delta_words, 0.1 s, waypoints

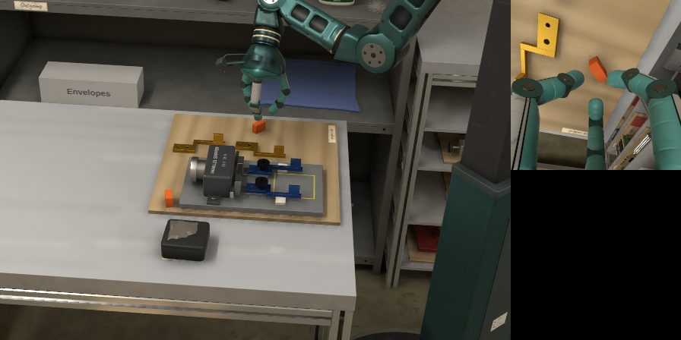R 47 956 1655, 0 100 0, 29 0 96, 31, tips 0 -24 153, 20 12 152, -21 12 152. Base. Camera 1925, 2 56 83, 100 -3 0

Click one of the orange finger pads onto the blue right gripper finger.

R down 9 tipaway 0 open 1i500500500m500500499 B500500500
